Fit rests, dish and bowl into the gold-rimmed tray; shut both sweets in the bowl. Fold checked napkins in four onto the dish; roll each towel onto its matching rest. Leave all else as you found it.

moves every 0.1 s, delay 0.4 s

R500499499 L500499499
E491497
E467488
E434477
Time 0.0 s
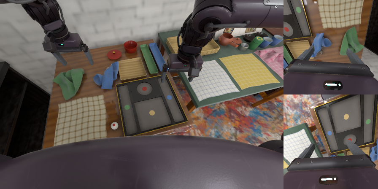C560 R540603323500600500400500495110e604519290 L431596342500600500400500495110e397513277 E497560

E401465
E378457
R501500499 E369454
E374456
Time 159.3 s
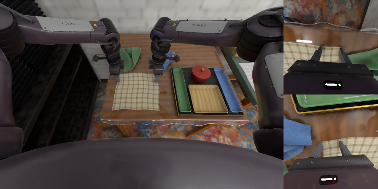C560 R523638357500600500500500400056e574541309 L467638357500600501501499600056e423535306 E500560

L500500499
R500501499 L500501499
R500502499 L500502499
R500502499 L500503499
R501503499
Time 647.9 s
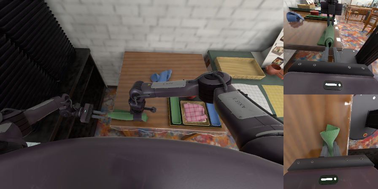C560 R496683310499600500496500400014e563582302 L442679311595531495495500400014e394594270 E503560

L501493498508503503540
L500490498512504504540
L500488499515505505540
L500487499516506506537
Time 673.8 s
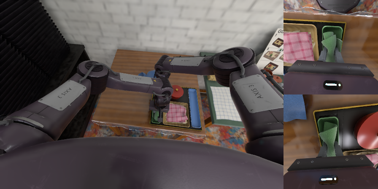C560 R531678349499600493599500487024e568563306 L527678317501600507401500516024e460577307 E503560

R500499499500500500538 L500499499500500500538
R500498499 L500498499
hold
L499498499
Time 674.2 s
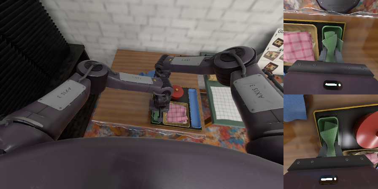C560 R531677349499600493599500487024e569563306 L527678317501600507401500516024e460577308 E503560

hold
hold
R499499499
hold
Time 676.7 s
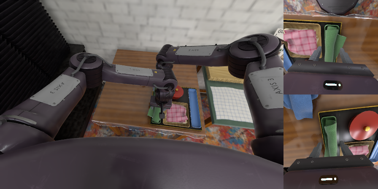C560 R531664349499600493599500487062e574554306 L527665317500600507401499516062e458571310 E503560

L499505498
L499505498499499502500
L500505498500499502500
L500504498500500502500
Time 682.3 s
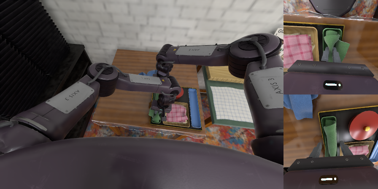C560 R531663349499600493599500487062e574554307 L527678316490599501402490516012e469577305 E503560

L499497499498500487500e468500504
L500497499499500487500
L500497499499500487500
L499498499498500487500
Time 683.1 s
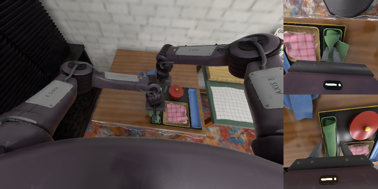C560 R531663349499600493599500487062e574554306 L527677315521598498404522515012e445578309 E503560

L499498499499500487500
L499498499498500487500e480504492
L500499499498500487500
L500499499499500487500
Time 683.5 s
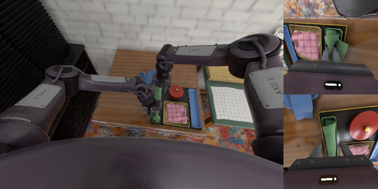C560 R531663349499600493599500487062e574554306 L527676316540592495410540515012e433581306 E503560

L500499499499500487500
L500499499498500487500
L500499499498500487500
L500499499498500487500
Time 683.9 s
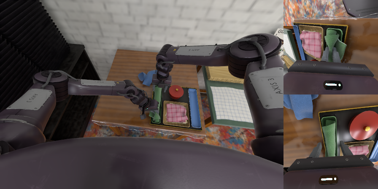C560 R531663349499600493599500487062e574554306 L527676316559580493421559513012e421584301 E503560

L500499499499500487500
L501499499499500487500
L500499499498500488500
L500499498498500490500
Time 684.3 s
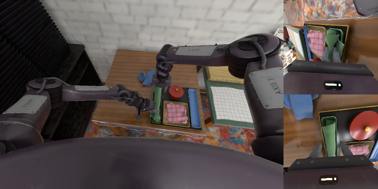C560 R531663349499600493599500487062e574554306 L527676316572569491432572512012e417587297 E503560

L500500499499500493500
L500500500500500496500
hold
L500500499
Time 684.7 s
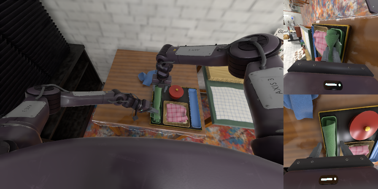C560 R531663349499600493599500487062e574554307 L527675316583554489447584510012e415592293 E503560

hold
hold
L502499499500500500512
L503498498
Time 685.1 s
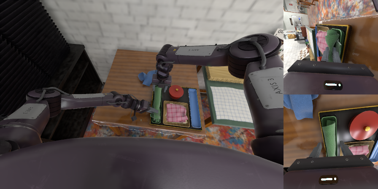C560 R531663349499600493599500487062e574554307 L527675316587548489453588510012e415594292 E503560

hold
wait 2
L500502499
hold
hold
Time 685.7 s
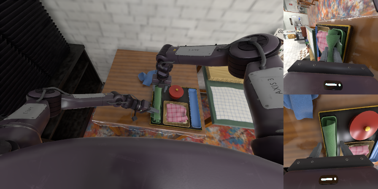C560 R531663349499600493599500487062e574554307 L528674315587548489453588510023e415594292 E503560

L498498499500500501515e500496503
L497495499e498495503
Le499497502
hold
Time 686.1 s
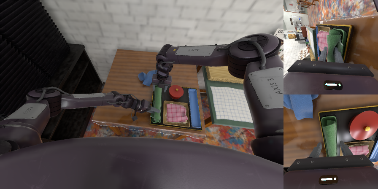C560 R531663349499600493599500487062e574554307 L528674316587548489453588510023e415594292 E503560

hold
R501499499
hold
hold
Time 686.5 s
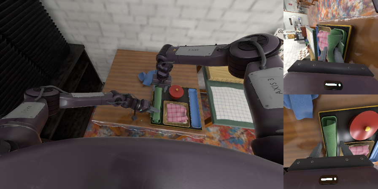C560 R531663349499600493599500487062e574554307 L527673315587549489452587509031e414592292 E503560

hold
hold
L497499499
L493498500
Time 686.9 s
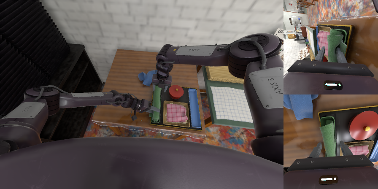C560 R531663349499600493599500487062e574554307 L527673316587549489452587509038e414592293 E503560

L489496501
L486495501
L486494501501500502500
L487492501501500504500
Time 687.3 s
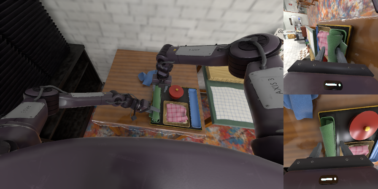C560 R531663349499600493599500487062e574554306 L526673315587549489452587509038e413592292 E503560

L489490501500500505500
L490490501501500505500
L492492500501500505500
L494494499
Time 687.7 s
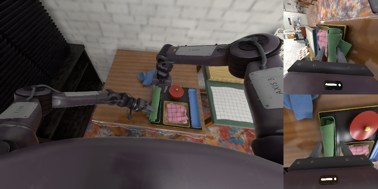C560 R531663349499600493599500487062e574554306 L521671316586551489450586510038e409589291 E503560

L497497500500500501500
hold
L501499499
hold
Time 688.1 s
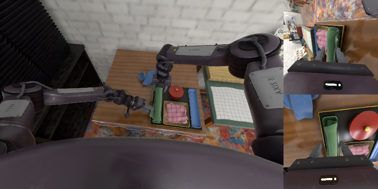C560 R531663349499600493599500487062e574554306 L516667317582557490444582511038e405585292 E503560

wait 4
L502500499
hold
L501499499
hold
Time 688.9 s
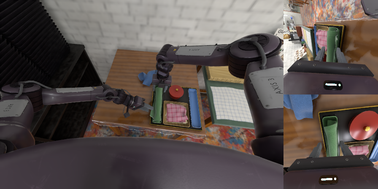C560 R531663349499600493599500487062e574554306 L516667317582557490444582511038e404584292 E503560

hold
L502499499501500505508
L503499499501500510500e508491511
L506498498502500513500
L507498497502500516500
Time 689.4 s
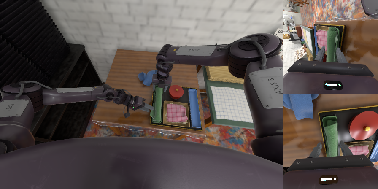C560 R531663349499600493599500487062e574554306 L516667317582557490444582511038e405584292 E503560

L507498498502500518500
L507499498502500519500
L507500498503500518500
L507501498503501518500e536489520
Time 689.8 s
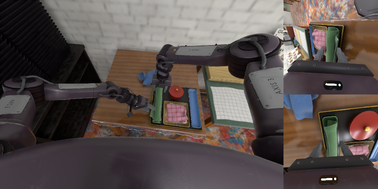C560 R531663349499600493599500487062e574554306 L518667316572569491432572512046e407581295 E503560

L507502498502500518500e542487520
L508501498502500518500e545491516
L508502498503500519500e548493512
L508502498503500518500
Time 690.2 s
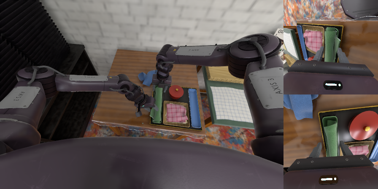C560 R531663349499600493599500487062e574554306 L521667316550586494415551514046e417578303 E503560

L507501498502500518500
L507502498502500518500
L506506498503500518500
L505510498503500516500
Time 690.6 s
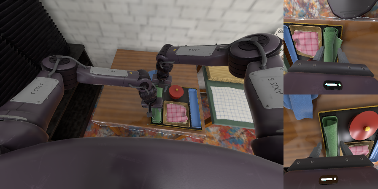C560 R531663349499600493599500487062e574554306 L524668315525597497404525516046e436573310 E503560

L504513498502500512500
L502514498501500508500
L500512499
L498509499
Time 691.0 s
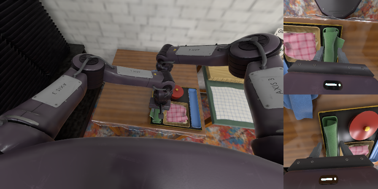C560 R531663349499600493599500487062e574554306 L527670315498600500401498516046e459572310 E503560

hold
hold
hold
hold
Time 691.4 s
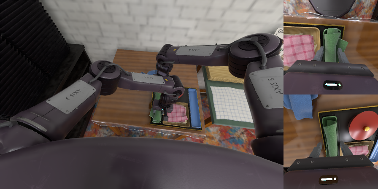C560 R531663349499600493599500487062e573554306 L528676315488599501402488516046e471574305 E503560

hold
L498500500
hold
hold
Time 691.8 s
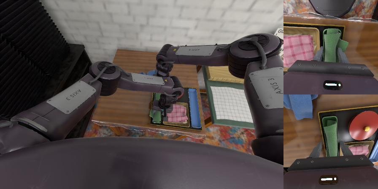C560 R531663349499600493599500487062e574554306 L528677315488599501402488516046e471575305 E503560

hold
L499500499500500500484
L499501499
hold
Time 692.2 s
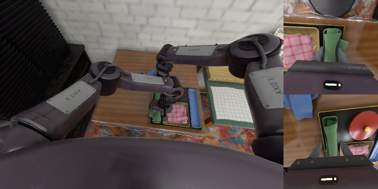C560 R531663349499600493599500487062e574554306 L528677315488599501402488516046e471575305 E503560

hold
hold
hold
hold
hold
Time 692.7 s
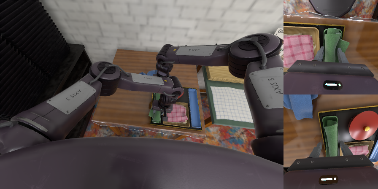C560 R531663349499600493599500487062e574554307 L528677315488599501402488516036e471575305 E503560

L498500499500500501490
L498501499500500502490
L498501499501500502490
L498501499
L497501499500500500500
hold
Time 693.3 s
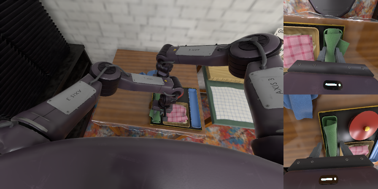C560 R531663349499600493599500487062e574554306 L528677315488599501402488516030e471575305 E503560

hold
hold
hold
hold
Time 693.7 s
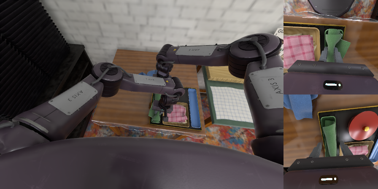C560 R531663349499600493599500487062e573554307 L528678315487599502402486516021e472575304 E503560

L497502499500500502497
L497503499
L497503499500500502500
hold
L496503499500500501497
hold
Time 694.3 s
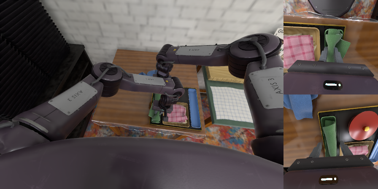C560 R531663349499600493599500487062e574554307 L528678315486599502402486516021e473575304 E503560

L495503499500500501497
hold
hold
L495503500500500501497
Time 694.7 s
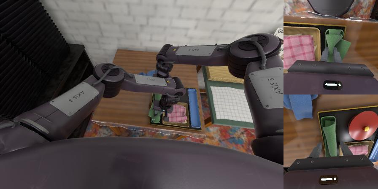C560 R531663349499600493599500487062e573554307 L528678315486599502402485516016e474576304 E503560

hold
hold
L495503500501500502500
hold
hold
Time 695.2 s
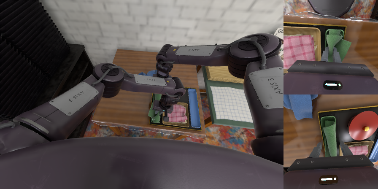C560 R530663349499600493599500487062e573554307 L528678315486599501402486516014e473576304 E503560

R499499499500500500492 L495502500500500498500
L495502500499500495500
L495501500498500491500e475499509
R499499498 L495500501499500488500e468497511
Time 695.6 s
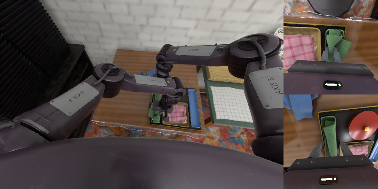C560 R531663350499600493599500487062e573554307 L528678315486599502402486516014e474576304 E503560

R499500498501500499500 L497499501499500487500e466501508
R499499498 L499497499498500487497
R500499497501500500500 L500497499498500487500
L500498500498500486500
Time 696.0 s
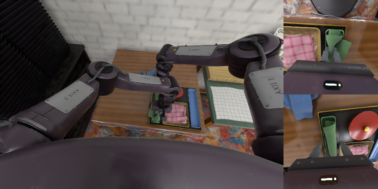C560 R530663349499600493599500487062e573554307 L528678315494600500401494516013e466575306 E503560

L500498500498500486500
R499500498501500500500 L500498500498500486500
R499500496501500501500 L500498500498500486500e471503497
R499500494501500501500 L500498500498500486500
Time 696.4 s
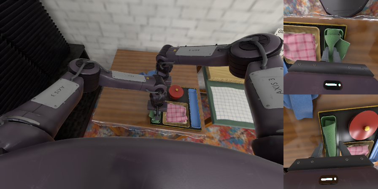C560 R531663349499600494599500487054e575554306 L527677315514599498402514516013e452576309 E503560

R499500493502500502500 L500498500499500486500
R499500492502500502500 L500498500498500486500
R500501491502500502500 L499498500498500486500
R499501490501500502500 L500498500498500486500
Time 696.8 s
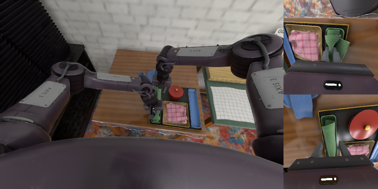C560 R531664348499600495599501487054e576554306 L528677316534594495407534515012e438578308 E503560

R499502490501500502500 L500498500498499486500
R499502490501500502500 L500499500499499486500
R500502491501500502500 L500499500499500486500
R499502491 L500499500498500486500e492508492
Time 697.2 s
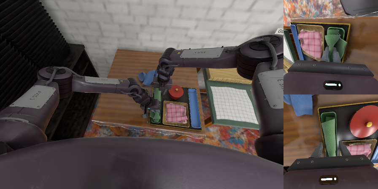C560 R530664345496600498599504487054e580553305 L528676316553585493417553514012e427581305 E503560

R499503490501500501500 L500499500498500486500
R499503490501500501500 L499500499498500486500
R499503490501500502500 L500499500498500486500
R500503491 L500499500499500487500
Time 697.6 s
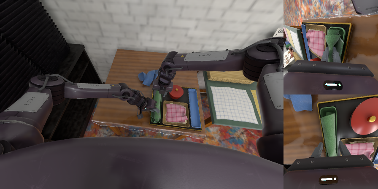C560 R530665341493600499599507488054e584554303 L528675317569572491429570513012e420586300 E503560

R500502492500500501500e503499498 L500499499499500489500
R500501494500500501500e500498500 L500500499499500493500
R499500497 L500500500500500496500
L500500499
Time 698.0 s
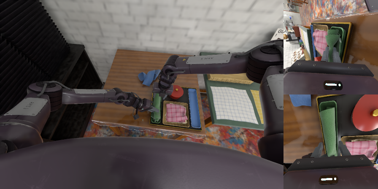C560 R530667337491600501599509488054e587555302 L528675317583555489445583510012e417590295 E503560

hold
hold
hold
R500500499
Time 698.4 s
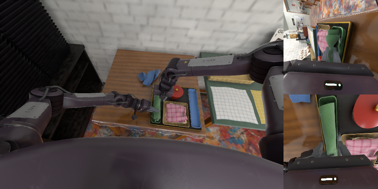C560 R529667335490599501599510488054e588555302 L528676317588545489456589509012e416593293 E503560

R500503499
R499505499
R499505499500500499500
R499504499
R499505499
R499505499501500499500
